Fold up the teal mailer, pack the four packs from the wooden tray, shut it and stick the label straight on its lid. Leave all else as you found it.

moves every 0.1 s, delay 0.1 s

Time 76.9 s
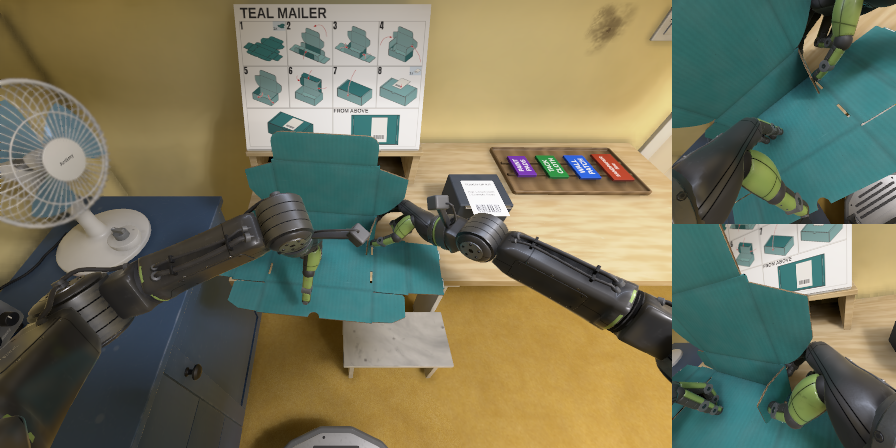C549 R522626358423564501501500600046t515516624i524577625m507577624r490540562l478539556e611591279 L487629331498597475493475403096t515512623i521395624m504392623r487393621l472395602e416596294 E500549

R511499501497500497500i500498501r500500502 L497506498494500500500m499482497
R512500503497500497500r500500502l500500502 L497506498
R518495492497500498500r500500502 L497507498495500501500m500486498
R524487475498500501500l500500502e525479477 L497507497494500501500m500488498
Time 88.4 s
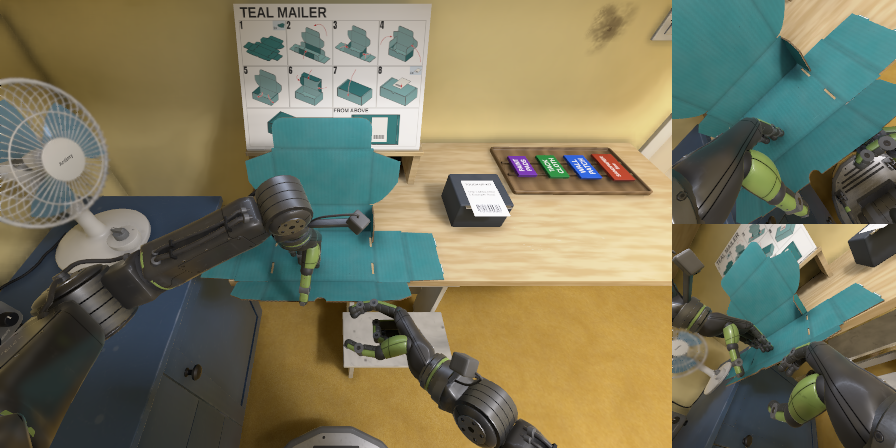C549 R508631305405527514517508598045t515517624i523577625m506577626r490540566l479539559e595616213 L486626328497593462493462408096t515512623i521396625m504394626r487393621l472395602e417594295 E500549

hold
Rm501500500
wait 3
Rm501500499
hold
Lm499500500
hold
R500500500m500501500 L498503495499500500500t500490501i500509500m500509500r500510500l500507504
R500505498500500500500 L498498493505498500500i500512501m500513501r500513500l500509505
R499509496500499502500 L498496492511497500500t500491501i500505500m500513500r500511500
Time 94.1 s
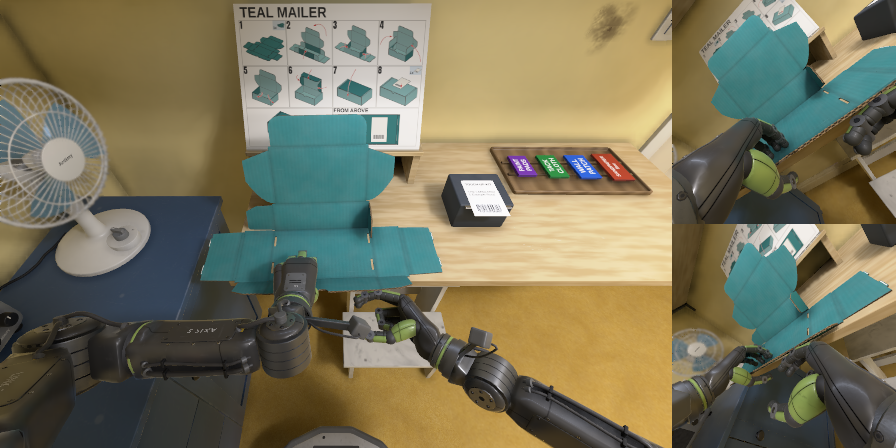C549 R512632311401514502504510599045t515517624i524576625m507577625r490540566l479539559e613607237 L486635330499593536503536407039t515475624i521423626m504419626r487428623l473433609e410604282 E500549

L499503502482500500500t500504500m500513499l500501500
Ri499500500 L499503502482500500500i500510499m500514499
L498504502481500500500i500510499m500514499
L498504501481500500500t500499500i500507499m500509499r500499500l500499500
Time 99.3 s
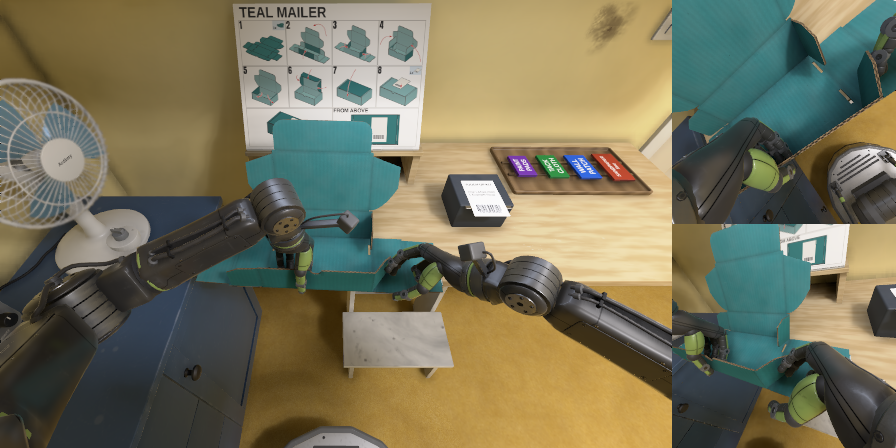C549 R528626327430570490496510599044t515517624i523575625m507577626r490540566l479539559e622591256 L483631328498590456496455411007t516466624i521444625m504442623r487443622l472442609e415594294 E500549

R479498502497505500500i500503500
R481498498497504500500 Lt499500500
R483498496498503500500
R485499494499501500500i501502500 Lt500498500i500498501
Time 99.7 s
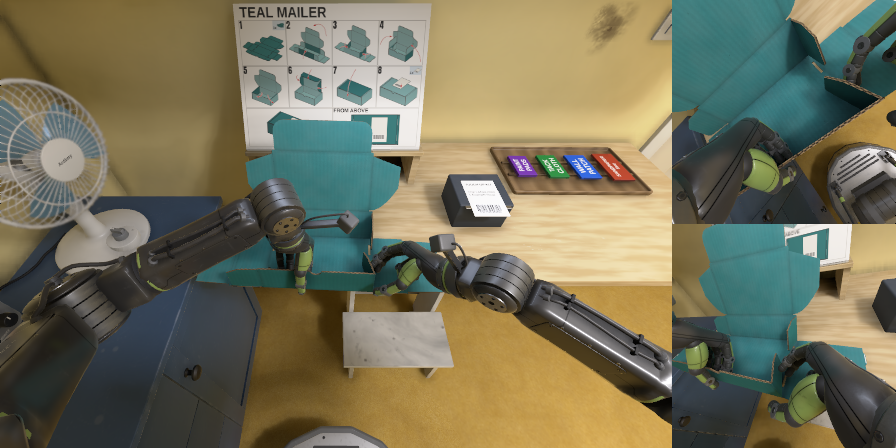C549 R520626328429570493503514599045t515517624i523577625m507577626r490540566l479539559e614600260 L483631328498590456496455411010t515468624i521444624m504442623r487444622l472442609e415594294 E500549

R487499492499500500500 Lt500497499
R489499491498500500500i501500500
R491499491
R494499492499499500500 Lt500497500i500499501
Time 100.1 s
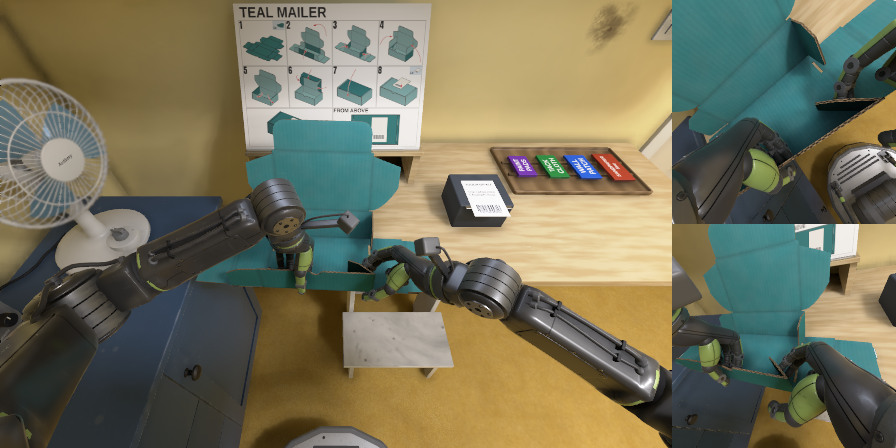C549 R515626325429570492504516599046t515517624i524579625m507577626r490540566l479539559e610604261 L483631328498590456496456410009t515467624i521444624m504442623r487444622l472442609e415594294 E500549

R496499493i500498500 Lt500495499i501500500m500496502
R497500494
R497500496
Ri500498500m500500499 L499507494t500498500i500499501
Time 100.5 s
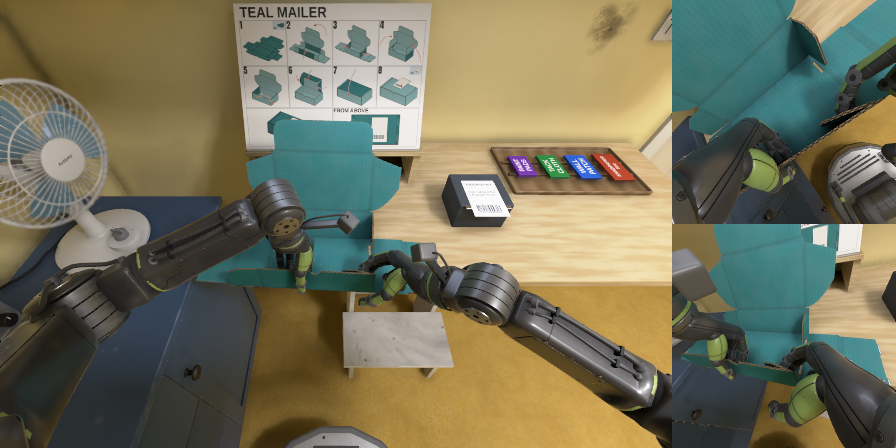C549 R514626322429570491504517599046t515517624i524578625m507577626r490540566l479539559e610605260 L483631328498590456496456410007t516465623i521444624m505442623r487444622l472442609e415594294 E500549

hold
hold
R499499499i500498501m500499500
Lt500499500m500495502
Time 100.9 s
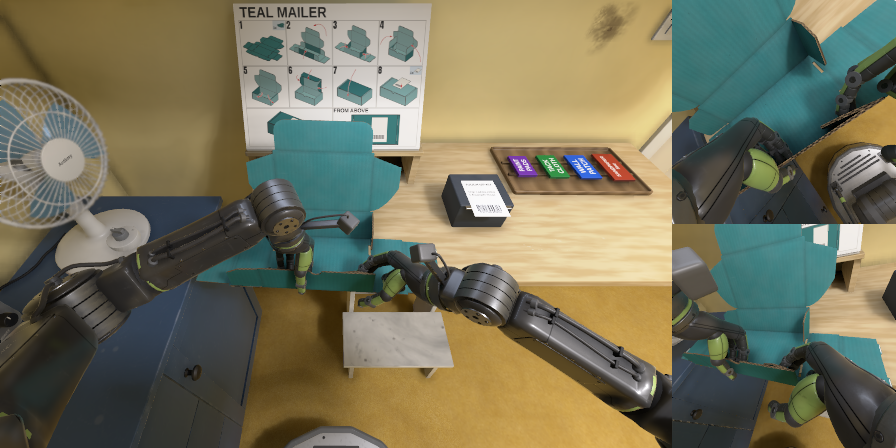C549 R513626322429570491503517599046t515517624i524577625m507578625r490540566l479539559e610605260 L483631328498590456496456410008t515466624i521444624m505442623r487444622l472442609e415594294 E500549

Ri499498500 Li500498501
Lt500499500m499494502
Lt500499500i500497501
Lt499500500
Ri500499500
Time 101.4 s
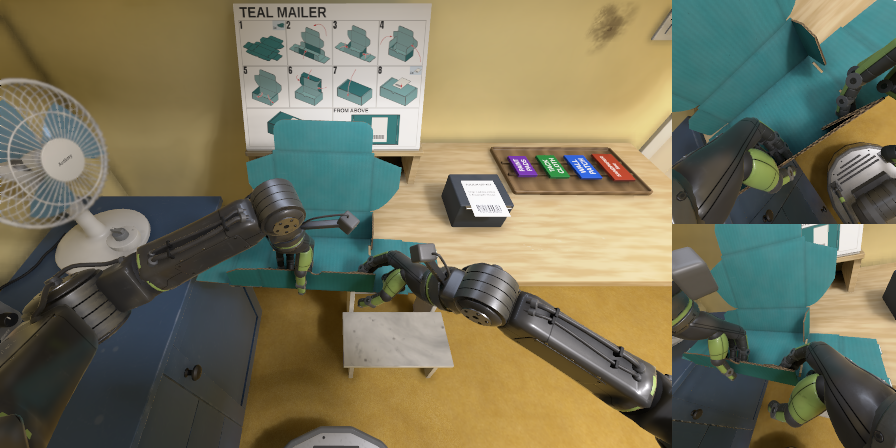C549 R513626322429570491503517599045t515517624i523576626m507577625r490540566l479539559e610605260 L483631328498590456496456410009t515467624i521444624m504442623r487444622l472442609e415594294 E500549

hold
Lt501498500
Lt501497499i500498501
Lm500495502
hold
R501499502i500500499 Li500499501
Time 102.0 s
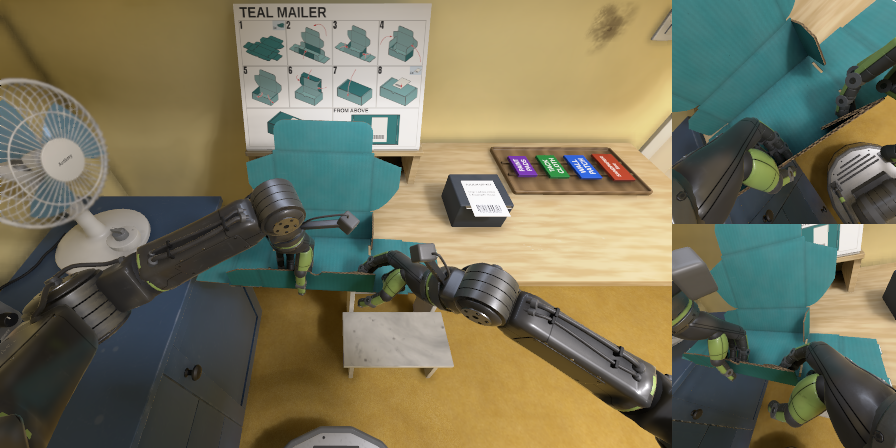C549 R513626322429570491503517599045t515517624i524576626m507577625r490540566l479539559e610605260 L483631328498590456496456410010t515467624i521444624m504442623r487444622l472442609e415594294 E500549

R503499506 Lt500495499i501500500m500496502
R507499509501500500500 Lt500494499i500501500
R510499510502500500500i500499500
R514499509503500500500 Lt500497499
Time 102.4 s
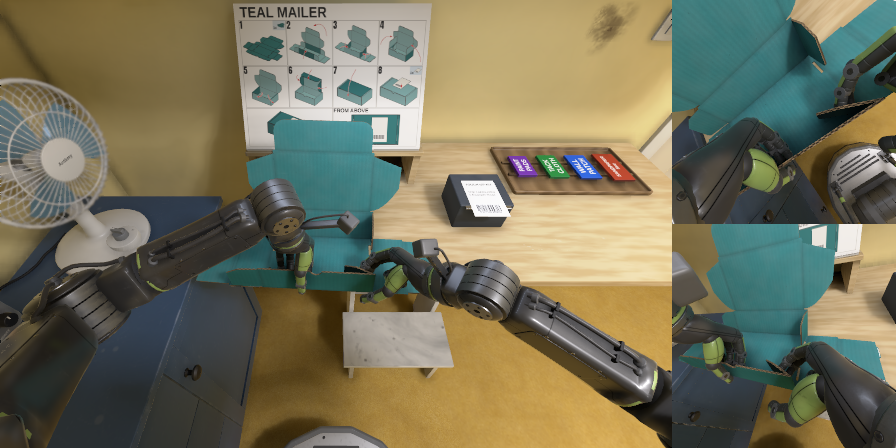C549 R515626324429570491503516599045t515517624i524577625m507577625r490540566l479539559e610604261 L483631328498590456496456410007t516465624i521444624m504442623r487444622l472442609e415595294 E500549

R516499506503499499500
R519500503503497499500 Lt499500500i500499500
R521500500504496499500e520478492
R525499494507497495500i500501500
